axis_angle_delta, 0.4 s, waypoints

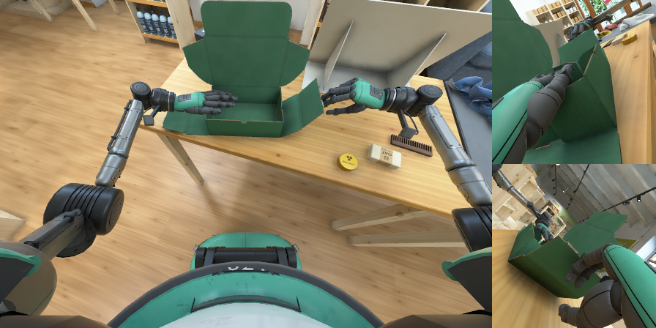R 557 -257 75, 27 65 -70, 7 72 69, 29, tips 15 25 125, 24 69 125, 6 69 125, -10 40 66, -21 39 59. L 562 108 8, -5 -56 -83, -20 82 -54, 28, tips 55 -104 74, 27 -141 100, 4 -153 102, -17 -145 97, -40 -123 85. Base. Head 0 50. Camera 170 -1 457, 45 0 -90, 0 -100 0

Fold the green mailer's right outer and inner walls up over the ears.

right position: 0.5 6.4 -1.3; rotation: 0.96 0.07 0.27 0.8; gripper: 3.3; thumb: 0.0 -0.2 0.0; index: 0.0 0.2 0.0; middle: 0.0 0.2 0.0; ring: 0.0 0.0 0.0; little: 0.0 0.0 0.0
left position: -0.3 0.0 -1.8; rotation: 0.08 1.00 0.04 2.5; gripper: 3.0; thumb: 0.3 0.2 0.2; index: 0.0 -0.2 -0.3; middle: 0.0 0.0 0.0; ring: 0.0 0.0 0.0; little: -0.2 0.4 0.5
head: 0.1 0.0
